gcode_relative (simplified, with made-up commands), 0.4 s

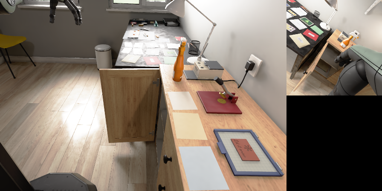R 90 589 1068, 0 0 -100, 100 0 0, 115, tips 19 -13 148, 27 125 149, 5 126 150, -16 126 145. Camera 476 -319 1251, 2 82 -57, 100 0 3

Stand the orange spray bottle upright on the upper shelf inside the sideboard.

G91 G1 X0.1 Y0.1 Z-40.1
